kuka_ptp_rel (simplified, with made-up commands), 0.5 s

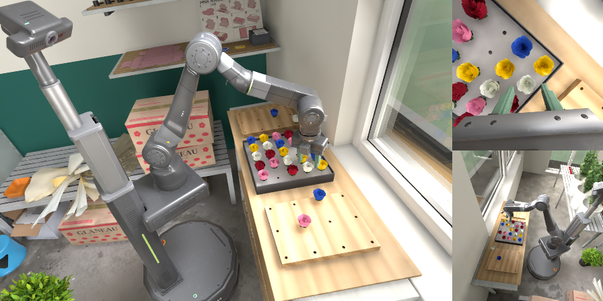R joints 43 41 71 6 65 -61, 449 -423 104, 11 3 -99, 26 -97 0, 52. Torso joints 456. Base. Camera -156 -851 751, 41 67 -62, 79 -60 -12

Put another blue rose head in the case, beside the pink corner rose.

PTP_REL {A1 9.24, A2 3.03, A3 -8.81, A4 0.24, A5 6.70, A6 -8.69}
